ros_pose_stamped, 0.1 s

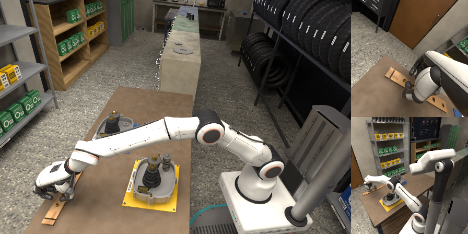R 904 5 44, 3 -1 -100, 97 -23 4, 11, tips 24 43 154, 25 90 157, 9 62 105, -14 57 94, -30 56 84. Base. Camera 606 575 839, -18 -80 -57, -98 16 10
pose: {position: {x: 0.9039, y: 0.0047, z: 0.0441}, orientation: {x: 0.783, y: 0.622, z: 0.010, w: 0.015}}
gripper: {position: 0.0110}
thumb: {thumb_x: 0.0243, thumb_y: 0.0435, thumb_z: 0.1544}
index: {index_x: 0.0246, index_y: 0.0897, index_z: 0.1570}
middle: {middle_x: 0.0089, middle_y: 0.0619, middle_z: 0.1050}
ring: {ring_x: -0.0138, ring_y: 0.0571, ring_z: 0.0942}
little: {little_x: -0.0300, little_y: 0.0558, little_z: 0.0844}
base: {forward: 0.0000, left: 0.0000, turn_left: 0.000}

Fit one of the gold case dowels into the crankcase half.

pose: {position: {x: 0.9079, y: 0.0036, z: 0.0288}, orientation: {x: 0.783, y: 0.622, z: 0.012, w: 0.017}}
gripper: {position: 0.0086}
thumb: {thumb_x: 0.0243, thumb_y: 0.0454, thumb_z: 0.1544}
index: {index_x: 0.0252, index_y: 0.0880, index_z: 0.1568}
middle: {middle_x: 0.0093, middle_y: 0.0615, middle_z: 0.1048}
ring: {ring_x: -0.0138, ring_y: 0.0573, ring_z: 0.0938}
little: {little_x: -0.0297, little_y: 0.0559, little_z: 0.0845}
